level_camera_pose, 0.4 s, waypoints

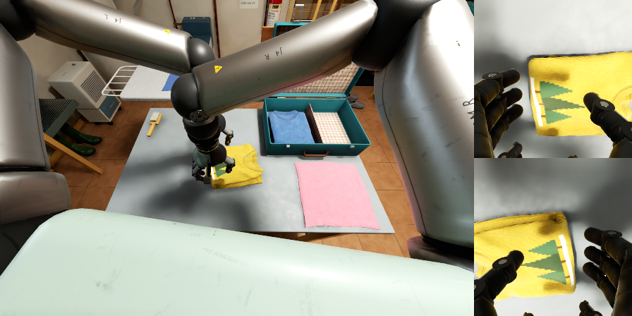R -74 481 246, 1 100 0, -99 1 -10, 70, tips 0 -44 145, 23 43 146, 0 44 146, -23 43 146. L -82 482 364, 0 100 0, 99 0 10, 71, tips 0 45 145, 23 -45 147, 0 -43 147, -23 -43 146. Base. Head 8 58. Camera 577, 0 85 53, 100 0 0
R482620311501600500401501490070t500500500i500500500m500500500r500500500 L479620341500600500599500510071t500500500i500500500m500500500r500500500 B500500500 E500500

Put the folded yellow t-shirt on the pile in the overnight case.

R477620311500600500401500486057t500506500i500492500m500492500r500492500 L472620340499600500599501514057t500493500i500508500m500508500r500508500
